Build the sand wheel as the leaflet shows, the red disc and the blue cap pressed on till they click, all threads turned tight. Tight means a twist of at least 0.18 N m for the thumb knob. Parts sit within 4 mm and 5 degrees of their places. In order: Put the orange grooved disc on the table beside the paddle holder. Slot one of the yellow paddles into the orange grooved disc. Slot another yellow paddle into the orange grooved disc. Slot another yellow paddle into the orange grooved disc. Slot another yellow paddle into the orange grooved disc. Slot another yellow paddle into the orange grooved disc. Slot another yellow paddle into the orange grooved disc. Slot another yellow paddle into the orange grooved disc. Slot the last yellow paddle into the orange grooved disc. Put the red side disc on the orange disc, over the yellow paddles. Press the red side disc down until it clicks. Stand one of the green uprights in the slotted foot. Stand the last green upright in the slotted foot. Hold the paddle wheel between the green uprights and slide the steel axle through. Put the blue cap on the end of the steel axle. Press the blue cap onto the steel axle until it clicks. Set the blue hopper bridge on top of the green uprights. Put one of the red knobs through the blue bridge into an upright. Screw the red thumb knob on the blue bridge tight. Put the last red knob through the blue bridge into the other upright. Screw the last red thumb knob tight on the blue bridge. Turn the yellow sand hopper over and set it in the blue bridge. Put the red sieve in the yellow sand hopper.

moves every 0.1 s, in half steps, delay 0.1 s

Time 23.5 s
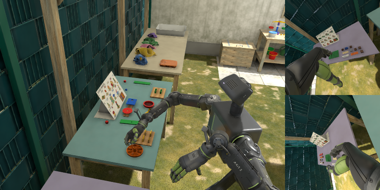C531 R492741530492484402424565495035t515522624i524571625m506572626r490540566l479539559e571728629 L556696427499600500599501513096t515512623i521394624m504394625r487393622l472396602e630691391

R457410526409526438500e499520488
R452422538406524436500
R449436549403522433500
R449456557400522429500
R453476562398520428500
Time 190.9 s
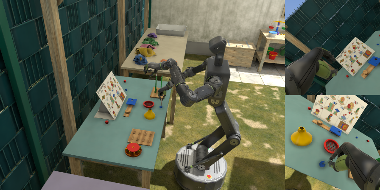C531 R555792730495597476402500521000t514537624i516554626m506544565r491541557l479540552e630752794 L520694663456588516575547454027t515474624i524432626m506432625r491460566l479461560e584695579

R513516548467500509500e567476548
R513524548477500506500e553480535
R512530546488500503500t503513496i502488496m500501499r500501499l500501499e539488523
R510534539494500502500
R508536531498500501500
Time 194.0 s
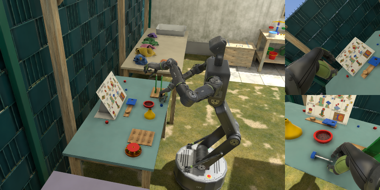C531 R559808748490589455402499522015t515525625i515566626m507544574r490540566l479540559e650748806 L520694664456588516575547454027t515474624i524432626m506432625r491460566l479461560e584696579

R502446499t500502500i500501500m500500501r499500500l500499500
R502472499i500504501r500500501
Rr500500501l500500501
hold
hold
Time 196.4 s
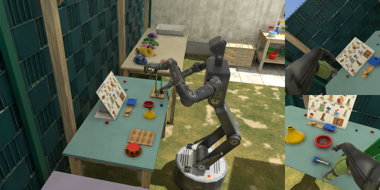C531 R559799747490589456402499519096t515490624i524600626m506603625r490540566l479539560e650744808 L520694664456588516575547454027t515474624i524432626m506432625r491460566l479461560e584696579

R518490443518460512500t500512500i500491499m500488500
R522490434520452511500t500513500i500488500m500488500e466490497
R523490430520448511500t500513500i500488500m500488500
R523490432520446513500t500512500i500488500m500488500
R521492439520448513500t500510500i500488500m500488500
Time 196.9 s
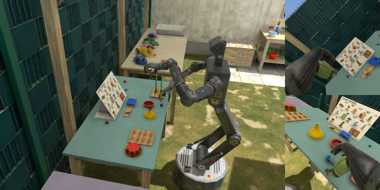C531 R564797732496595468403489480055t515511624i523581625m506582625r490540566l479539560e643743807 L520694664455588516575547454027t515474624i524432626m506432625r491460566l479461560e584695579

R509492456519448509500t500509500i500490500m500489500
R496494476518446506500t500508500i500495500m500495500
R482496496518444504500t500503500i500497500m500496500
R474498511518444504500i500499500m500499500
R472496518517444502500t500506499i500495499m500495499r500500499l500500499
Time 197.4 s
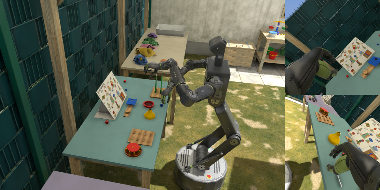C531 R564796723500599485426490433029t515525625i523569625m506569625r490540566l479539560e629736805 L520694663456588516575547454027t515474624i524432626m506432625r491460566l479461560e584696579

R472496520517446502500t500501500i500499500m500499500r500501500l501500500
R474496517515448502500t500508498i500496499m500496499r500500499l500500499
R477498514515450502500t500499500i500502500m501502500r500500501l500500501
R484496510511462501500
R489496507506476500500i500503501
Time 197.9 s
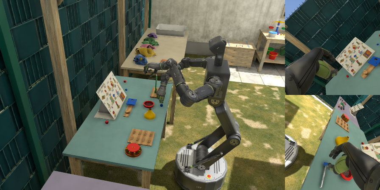C531 R556796729501600502467502405020t515530623i523565625m506565625r490540566l479539559e616729799 L520694664456588516575547454027t515474624i524432626m506432625r491460566l479461560e584696579

R497498505504488501500
Rr500500499l500500499
hold
hold
hold
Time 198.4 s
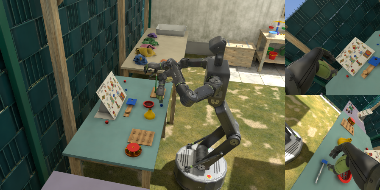C531 R555796730501600505478505403026t515526624i523568626m507568625r490540566l478539559e614729797 L520694663456588516575547454027t515474624i524432626m506432625r491460566l479461560e584695579

hold
R504506501500496500500
R507516502500492500500
R507524502500490500500
R507530502498492501500
R507528502498494501500
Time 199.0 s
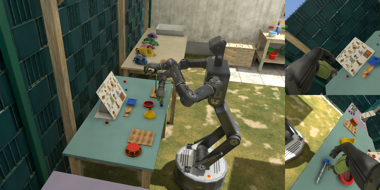C531 R555800730500600505484505401026t515526624i523568626m507568625r490540566l478539559e614731796 L520694663456588516575547454027t515474624i524432626m506432625r491460566l479461560e584696579

R504524501t500504500i500494499m500496500
R501516502i500494499
R502510501i500495500m500496500
Rt500503500i500497500m500495500
R502500499t500503500i500497500
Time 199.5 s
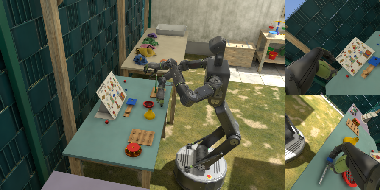C531 R556806730500600505486505401018t515530624i524562625m507564625r490540566l478539559e614734795 L520694663456588516575547454027t515474624i524432626m506432625r491460566l479461560e584696579

Ri500496500m500495500
Rt500503500i500496500m500495500
Rt499503500i500496500m500495500
Rt499499500m499500500
Rt500505499m499498499
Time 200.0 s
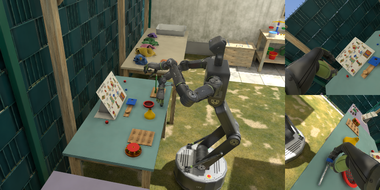C531 R556806730500600505486505401010t515532625i524558625m507557626r490540566l478539559e614734795 L520694663456588516575547454027t515474624i524432626m506432625r491460566l479461560e584696579

Rt501511497i499497499m499496498r500500497l501500498
Rt502515495i499495498m500494497
Rr500500497l501501497
R502496501t501514496i499493498m500492497r500500497
R502494501i499492497l501500498
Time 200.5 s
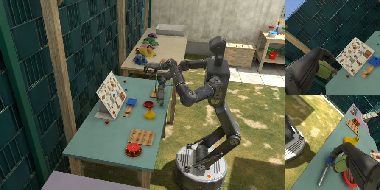C531 R556806730500600505486505401008t516535624i524557625m507557625r490540563l479540557e614734795 L520694663456588516575547454027t515474624i524432626m506432625r491460566l479461560e584696579

R502486499r500500497l500500498
R502476499l500500498e495484503
R502466501i498494498m499493497r500501497l500500498
R502458501
R502458501r500501498l500501498
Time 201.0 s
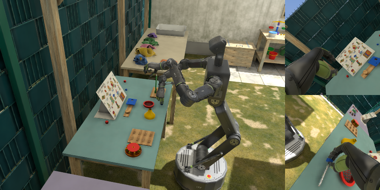C531 R556800730500600505486505401008t515534624i524557625m507557625r490540559l479540553e614731796 L520694663456588516575547454027t515474624i524432626m506432625r491460566l479461560e584695579

R502468499
R502480499
Rr499501499l500501499
hold
hold
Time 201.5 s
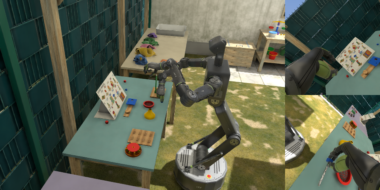C531 R556795730500600505486505401008t515534624i523557625m506557625r490542557l478541552e614729797 L520694663456588516575547454027t515474624i524432626m506432625r491460566l479461560e584695579

R502498501r500501499 L499510490499498498500t500511500i500489499m500489500
L496526476499496496500t500523500i500477499m500477500
L489546459498496494500t500533500i500468500m500467500
L485564444500494492500t500528499i500472499m500472500
L482576432499492488500t500517498
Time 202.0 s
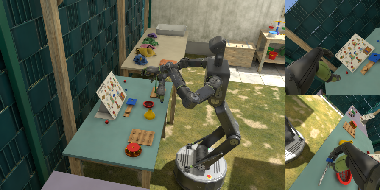C531 R556795730500600505486505401008t515534624i523557625m506557625r490542556l478542551e614729798 L517702657458590515578544455082t515501625i524403626m506405626r491460566l479461560e587698576

L481580429497490488500m500494499
L479582429497490488500
L479584429499490488500
L479584429499490488500
L479582429497490488500
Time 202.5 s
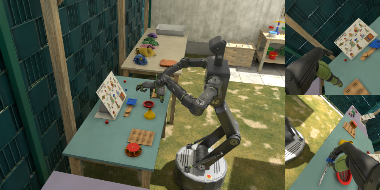C531 R556795730500600505486505401008t515534624i523557625m506557625r490542556l478542551e614729798 L512725637468594510587533462096t515512623i524396625m506394625r491460566l479461560e597704568

L479582429497490488500
L479582429497490488500
L479582429499490488500
L479582429499490488500
L479582429497490488500e493508504
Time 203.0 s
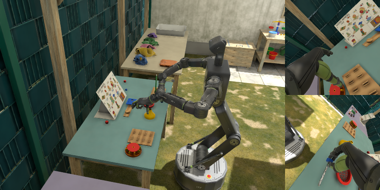C531 R556795730500600505486505401008t515534624i523557625m506557625r490542556l478542551e614729797 L505749617479598506593522470096t515512623i524396625m506394625r491460566l479461560e602708565

L479582429497490488500e488508507
L477580430497490490500
L479584429497490488500
L479584429497490488500
L479582429497490488500
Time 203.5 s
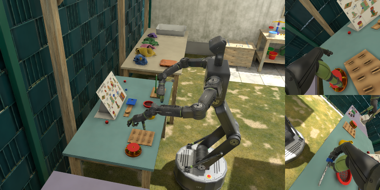C531 R556795730500600505486505401008t515534624i523557625m506557625r490542556l478542551e614729798 L499773596490600502597510479096t515512623i524396625m506394625r491460566l479461560e599711567

L480576433497492490500
L482568441497492490500
L486550454498494494500
L492532471497496497500
L498514486
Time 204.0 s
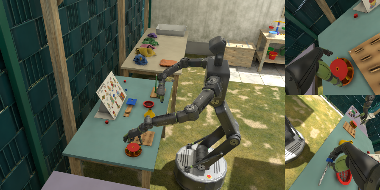C531 R556795730500600505486505401008t515534624i523557625m506557625r490542556l478542551e614729798 L494792580499600501599501485096t515512623i524396625m506394625r491460566l479461560e591720575

hold
hold
hold
hold
L503494503
hold
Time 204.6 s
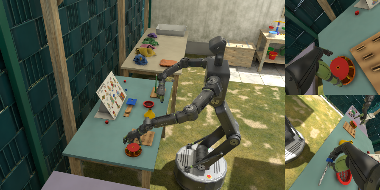C531 R556795730500600505486505401008t515534624i523557625m506557625r490542556l478542551e614729798 L494793579500600500599500486096t515512623i524396625m506394625r491460566l479461560e590721576

L503494503
hold
hold
L502506501
L504518499500498500500
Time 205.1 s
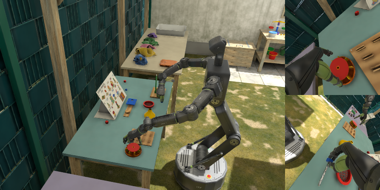C531 R556795730500600505486505401008t515534624i523557625m506557625r490542556l478542551e614729798 L494793580499600500599501486096t515512623i524396625m506394625r491460566l479461560e590721576

L505528497
L503532497
L502528501
L502518501
L502506501500500500500
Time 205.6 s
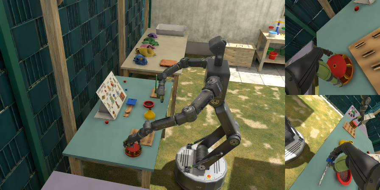C531 R556795730500600505486505401008t515534624i523557625m506557625r490542556l478542551e614729798 L494801579500600500599500486096t515512623i524396625m506394625r491460566l479461560e589725579

hold
Rt500514495r500501500 L504496501
hold
Lt500496501i500505501m500505500
Li500505501
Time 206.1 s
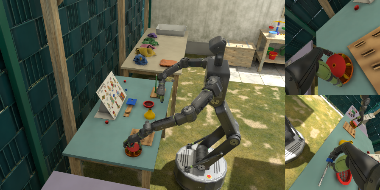C531 R556795730500600505486505401008t515534624i523557625m506557626r490543556l478542551e614729798 L494802579500600500599500486096t515512623i524396625m506394625r491460566l479461560e588726579

L501496504t500494501m500505500
Lt500494500i500494498m500505500
Lt500499500m500505500
Lm500505500
Lm500505500
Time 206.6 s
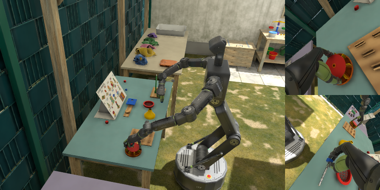C531 R556795730500600505486505401008t515534624i523557625m506557626r490543556l478542551e614729798 L494802579500600500599500486089t515506624i523400626m506402625r491460566l479461560e588726579

Lt500489501i501500500
Lt501471502i500509502m500511500r499500497l500500498
L502488501t502456498i499517503m500519499
L502476501t502454496i499518502m500524497r500500497l501500497
L502452501i499518502m500525497r500500497l501499497e503472487
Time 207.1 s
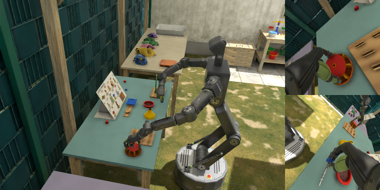C531 R556795730500600505486505401008t515534624i523557625m506557626r490543556l478542551e614729798 L494801579500600500599500486083t515502625i523403627m506404625r490460564l479461558e588726579

L503434503
L504432501t502454495i499516502r500500497l500500498
L504448501i499515502m499523497r500500497l500500498
L502470501
Lr500499497l500499498
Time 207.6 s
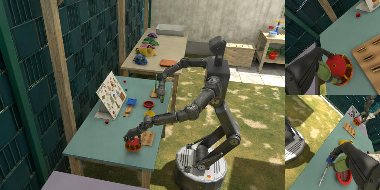C531 R556795730500600505486505401008t515534624i523557625m506557626r490543556l478542551e614729798 L494787579500600500599500487083t515503625i523404627m506405625r490460559l479460554e591718574

hold
hold
Lr500499499l500499498
hold
L505494503
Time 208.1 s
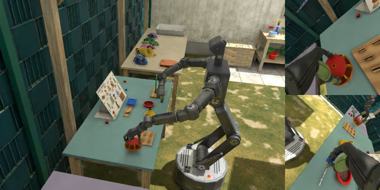C531 R556795730500600505486505401008t515534624i523557625m506557626r490543556l478542551e614729798 L494787579500600500599500486082t515503625i523404627m506405625r490459557l478459552e591718574

Lr499499499
hold
hold
hold
hold
